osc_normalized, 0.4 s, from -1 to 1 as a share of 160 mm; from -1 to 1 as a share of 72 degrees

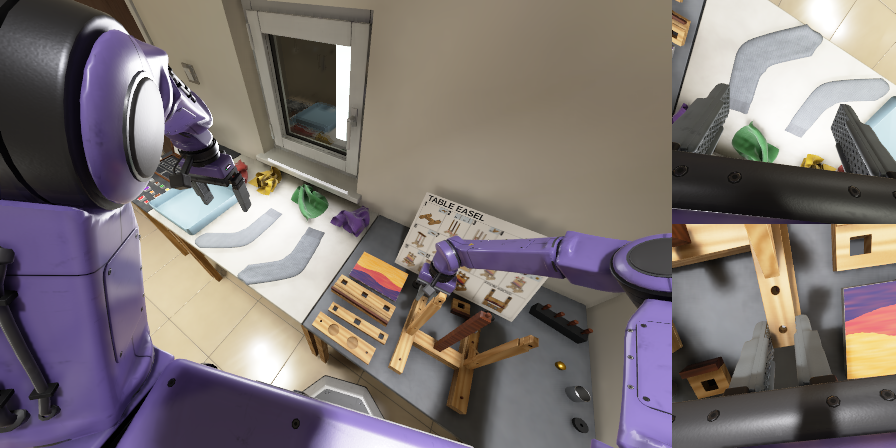R 463 -191 88, -20 7 -98, 31 95 0, 23. L 446 370 405, 0 0 -100, 0 100 0, 94. Base. Camera 125 18 787, 63 15 -77, 23 -97 0

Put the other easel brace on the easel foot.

[-0.002, -0.003, -0.050, 0.000, 0.000, 0.000, 1.00, 0.000, 0.000, 0.000, 0.000, 0.000, 0.000, -1.00, 0.000, 0.000, 0.000]
